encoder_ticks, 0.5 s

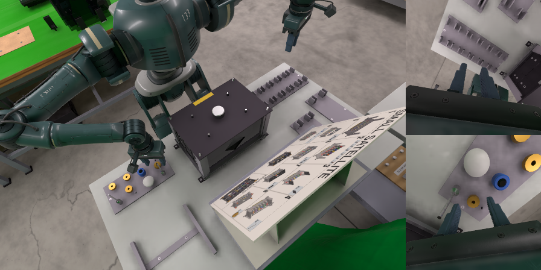R joints 101 71 -123 136 -105 72 -77, 301 -265 42, 0 0 -100, -60 -80 0, 51. L joints 144 83 -125 125 -74 102 60, 320 352 237, 0 0 -100, 31 -95 0, 27. Torso joints 364. Base. Camera 731 -255 763, -49 23 -84, 57 81 -11
3195,2851,645,3591,858,2863,1177,51,3689,2990,630,3475,1210,3210,2734,27,364,0,0,2048

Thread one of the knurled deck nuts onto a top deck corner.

3183,2848,642,3586,845,2853,1180,51,3688,2990,630,3474,1210,3209,2734,27,364,0,0,2048
